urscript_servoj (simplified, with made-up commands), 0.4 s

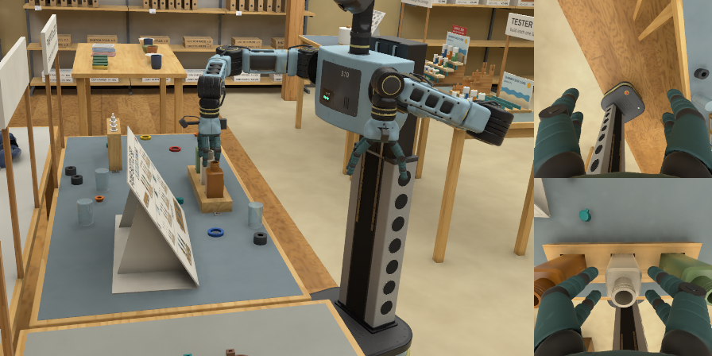R joints 90 34 -96 92 -90 85 -16, 500 -128 117, -1 -1 -100, -28 -96 1, 64, tips 19 -40 131, 19 40 131, -19 40 131, -19 -40 131. L joints 115 107 -94 131 -83 109 -11, 295 410 229, 0 0 -100, 80 -59 0, 112, tips 19 66 131, 19 -66 131, -19 -66 131, -19 66 131. Torso joints 681. Base. Camera 1271 1475 728, -49 -80 -35, -86 51 5
right: servoj([1.5735, 0.5966, -1.6680, 1.6020, -1.5739, 1.4849, -0.2847])
right: rq_move(109)
right: set_thumb([0.019, -0.040, 0.131])
right: set_index([0.019, 0.040, 0.131])
right: set_middle([-0.019, 0.040, 0.131])
right: set_ring([-0.019, -0.040, 0.131])
left: servoj([2.0036, 1.8681, -1.6419, 2.2871, -1.4414, 1.9079, -0.1917])
left: rq_move(0)
left: set_thumb([0.019, 0.066, 0.131])
left: set_index([0.019, -0.066, 0.131])
left: set_middle([-0.019, -0.066, 0.131])
left: set_ring([-0.019, 0.066, 0.131])
set_torso([0.681])
set_base([0.000, 0.000, 0.0000])

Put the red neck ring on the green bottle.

right: servoj([1.6418, 0.5980, -1.6190, 1.6013, -1.5119, 1.5739, -0.2896])
right: set_index([0.019, 0.041, 0.131])
right: set_middle([-0.019, 0.041, 0.131])
right: set_ring([-0.019, -0.041, 0.131])
